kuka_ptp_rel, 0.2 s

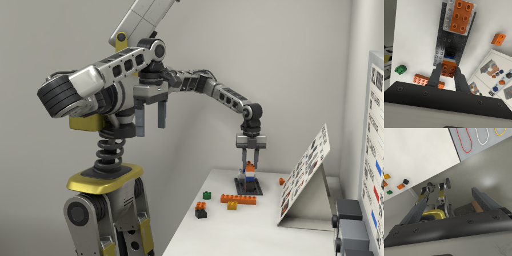R joints 113 68 -78 134 -60 107 -109, 270 -240 369, 0 0 -100, 0 -100 0, 110. L joints 39 84 -59 109 -102 74 -40, 345 415 103, -1 1 -100, 92 40 0, 31. Torso joints 476. Base. Camera 958 -1530 687, -39 89 -21, 91 41 1

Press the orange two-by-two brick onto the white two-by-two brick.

R: PTP_REL {A1 -0.05, A2 -0.11, A3 -0.05, A4 -0.01, A5 -0.07, A6 -0.05, A7 0.06}
L: PTP_REL {A1 -0.01, A2 -0.01, A3 0.02, A4 -0.11, A5 0.08, A6 0.00, A7 -0.12}
L: GRIP(49.6)
